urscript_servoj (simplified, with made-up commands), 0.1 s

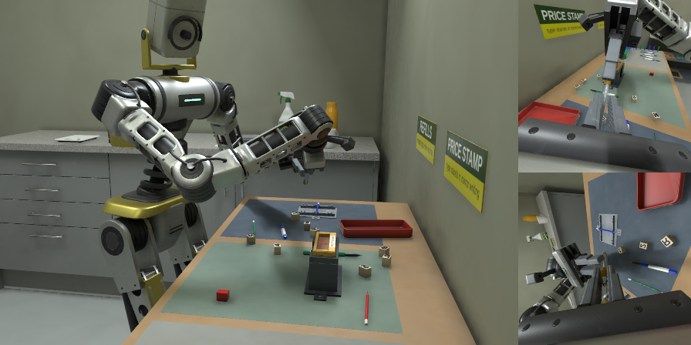R joints 57 10 -44 80 -85 92 25, 427 65 1037, -35 71 -61, 37 -50 -79, 11. L joints -6 30 -5 134 -117 51 -38, 404 105 1015, 62 -74 -27, -79 -58 -20, 13. Torso joints 449. Base. Camera 885 -1071 1262, -46 87 -20, 88 47 0
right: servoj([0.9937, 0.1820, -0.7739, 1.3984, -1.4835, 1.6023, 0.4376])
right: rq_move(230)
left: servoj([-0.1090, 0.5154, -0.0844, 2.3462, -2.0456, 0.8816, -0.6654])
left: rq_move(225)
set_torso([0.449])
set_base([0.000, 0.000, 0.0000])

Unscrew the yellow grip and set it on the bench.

right: servoj([0.9990, 0.1784, -0.7710, 1.3961, -1.4898, 1.6139, -0.0491])
right: rq_move(255)
left: servoj([-0.1094, 0.5175, -0.0825, 2.3458, -2.0426, 0.8813, -0.6683])
left: rq_move(255)
